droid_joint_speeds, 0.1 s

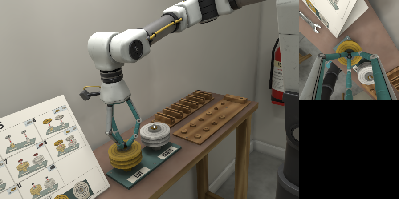R joints 81 -5 -101 95 80 -81 166, 424 224 95, 0 0 -100, 43 -91 0, 12, tips 0 -12 198, 11 7 199, -11 6 199. Torso joints 484. Base. Camera -159 565 515, 72 -57 -39, -65 -75 -10

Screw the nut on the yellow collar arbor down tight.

[0.00, 0.01, 0.01, 0.02, 0.00, -0.01, 0.00, 1.00, 0.000, -0.036, 0.017, 0.045, 0.023, 0.018, -0.039, 0.025, 0.020, 0.000, 0.000, 0.000, 0.00]
